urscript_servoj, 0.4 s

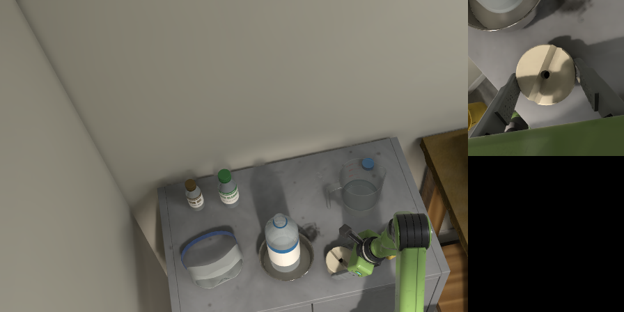R joints 11 23 142 -86 -35 -142, 312 60 20, 28 46 -85, 86 -52 0, 79. Camera -353 268 1605, 56 1 -83, -17 -98 -12
servoj([0.1890, 0.4018, 2.4741, -1.5001, -0.6097, -2.4746])
rq_move(61)

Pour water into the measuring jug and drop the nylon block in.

servoj([0.1938, 0.3205, 2.4491, -1.6380, -0.6458, -2.2819])
rq_move(80)
